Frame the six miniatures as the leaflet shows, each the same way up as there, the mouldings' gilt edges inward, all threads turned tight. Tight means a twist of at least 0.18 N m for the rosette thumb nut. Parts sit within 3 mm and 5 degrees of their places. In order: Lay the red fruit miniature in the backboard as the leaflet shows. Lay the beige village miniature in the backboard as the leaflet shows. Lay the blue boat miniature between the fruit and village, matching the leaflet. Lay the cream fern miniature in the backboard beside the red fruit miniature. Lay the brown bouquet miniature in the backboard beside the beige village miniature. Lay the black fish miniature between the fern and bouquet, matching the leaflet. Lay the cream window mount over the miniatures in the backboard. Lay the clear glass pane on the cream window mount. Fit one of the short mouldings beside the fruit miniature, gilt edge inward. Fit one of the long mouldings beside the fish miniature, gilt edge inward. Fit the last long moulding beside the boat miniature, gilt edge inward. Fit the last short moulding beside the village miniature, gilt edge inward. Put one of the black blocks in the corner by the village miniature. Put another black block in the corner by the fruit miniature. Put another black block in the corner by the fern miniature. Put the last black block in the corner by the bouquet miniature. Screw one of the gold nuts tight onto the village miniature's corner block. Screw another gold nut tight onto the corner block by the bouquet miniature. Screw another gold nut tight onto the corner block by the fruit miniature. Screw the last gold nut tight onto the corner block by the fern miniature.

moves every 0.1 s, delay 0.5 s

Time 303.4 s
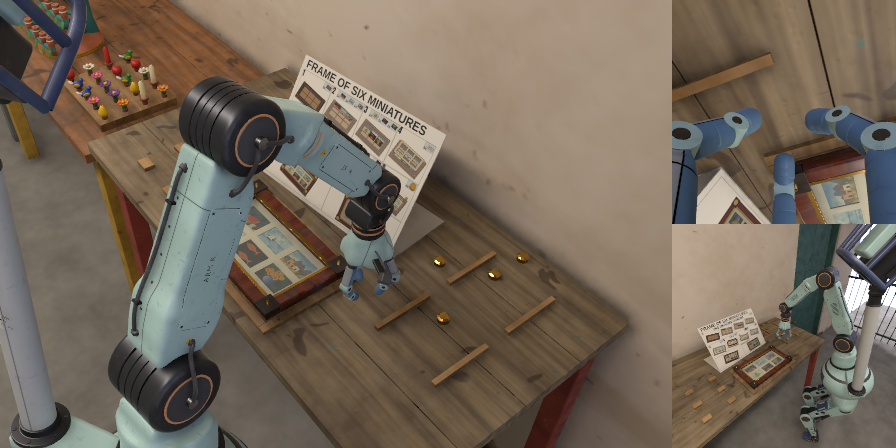C544 R521749463500600500402500522039t500472647i523514646m476514647e472627422

R535505543501506499500
R530510538501505499500
R519516526
R509520512501501499500
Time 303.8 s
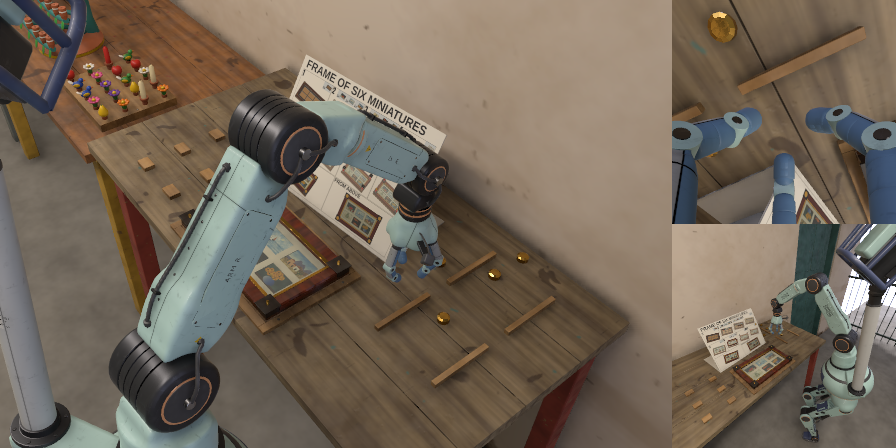C544 R542749475500600499405500531040t500472647i524514646m476514647e485638431

R503514503501501499500
hold
hold
hold
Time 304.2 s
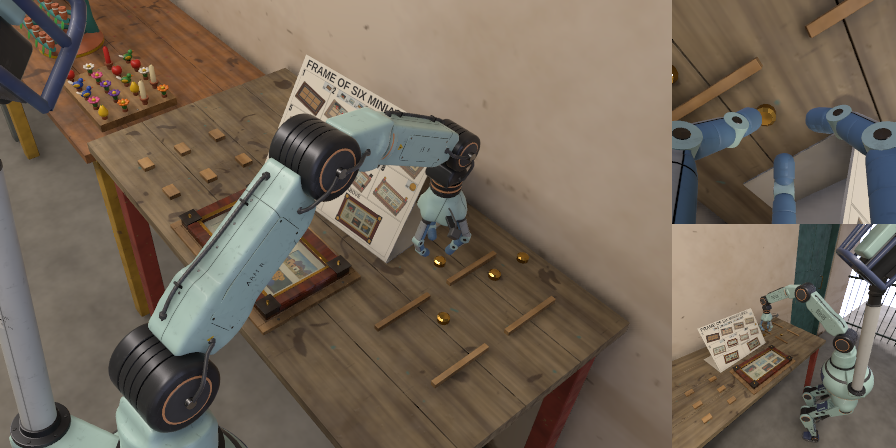C544 R558751493499600499408500540040t500472647i524514646m476514647e496656441

R501511501
R503521501
R503521501
R502516501
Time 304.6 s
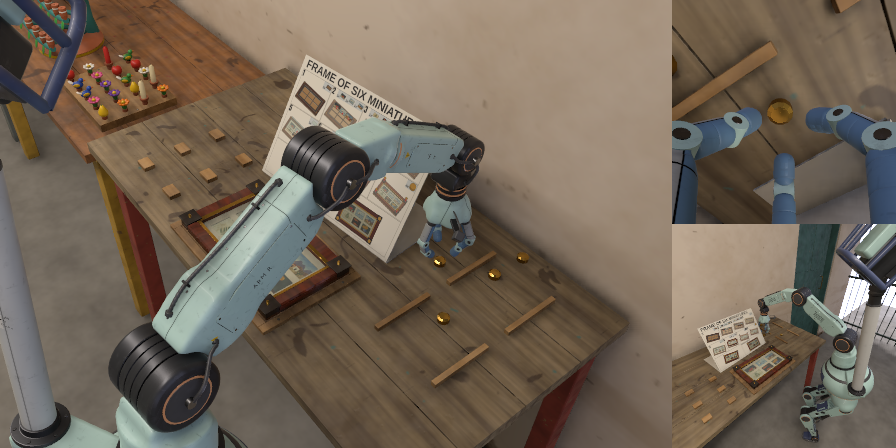C544 R560756496500600500409500541040t500472647i524514646m476514647e499661443

R500510500
R500506500
R500504500
hold
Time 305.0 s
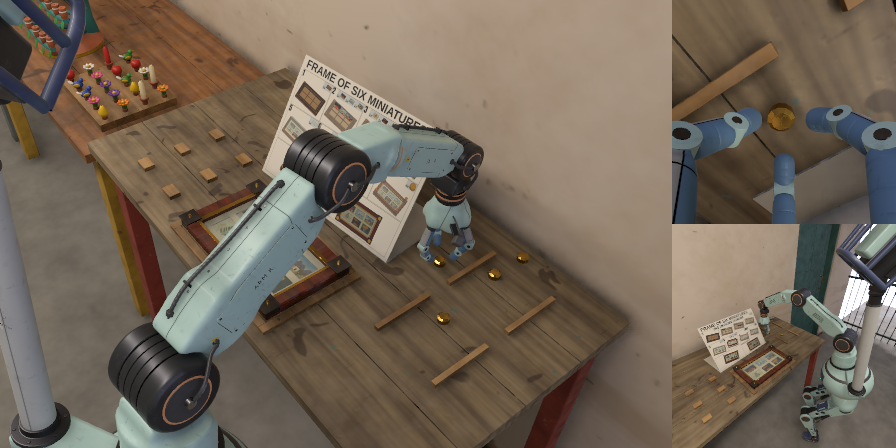C544 R561761496500600500409500541040t500472647i524514646m476514647e500664444

hold
Rt500505500i496498500m504497500
hold
Rt500505500i496498500m504497500
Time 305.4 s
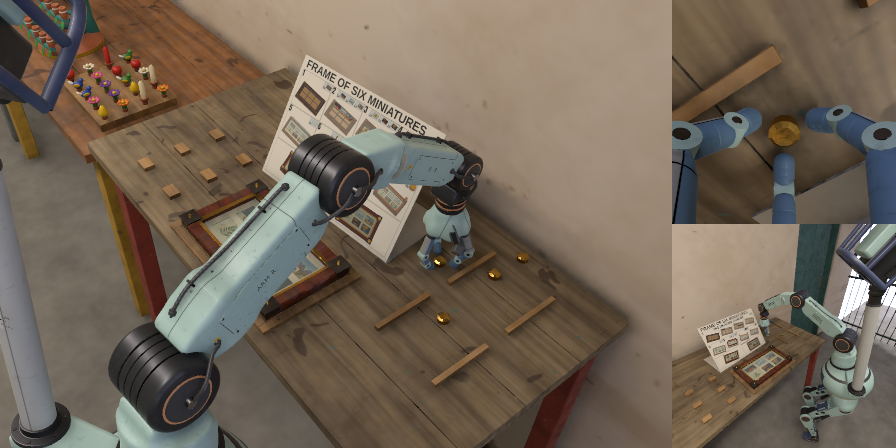C544 R561766496500600500409500541040t500472647i524514646m476514647e501666445

Rt500505500i496498500m504498500
Rt500505500i496498500m504498500
Rt500505500i496498500m505498500
Rt500505500i496498500m505498500
R500501500t500501500i499500500m501499500
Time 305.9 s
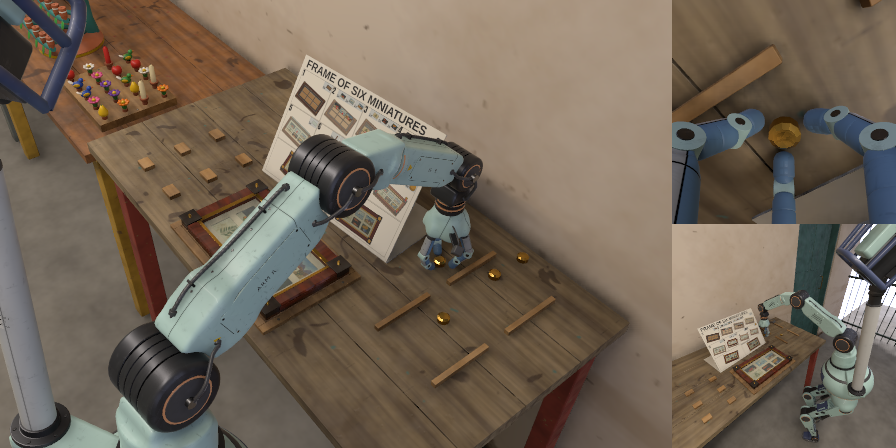C544 R561766496500600500409500541034t500475647i522512646m478512647e501666445

Rt500504498i495497498m505497497
Rt500506497i493495496m508495496
Rm507496496
Ri493496497
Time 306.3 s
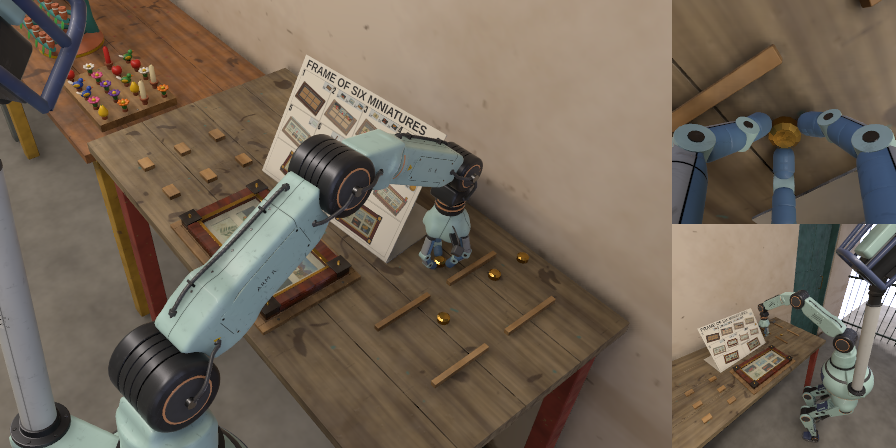C544 R561766496500600500409500541024t500481647i518510647m483510647e501666445

hold
hold
R500491500
R499480500
R498466497500498500500
